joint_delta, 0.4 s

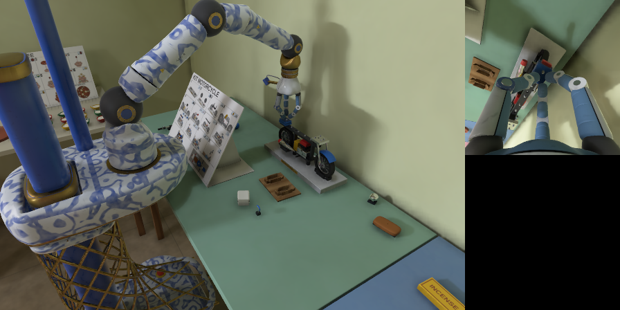R joints 0 49 1 69 0 62 2, 641 10 159, 1 0 -100, 100 -2 1, 12, tips 0 -14 147, 12 7 146, -12 7 147. Torso joints 573. Base. Camera -48 -833 674, 40 74 -54, 87 -49 -3

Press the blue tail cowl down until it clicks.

R501511501497499497495501t500500500i500500500m500500500 B500500500
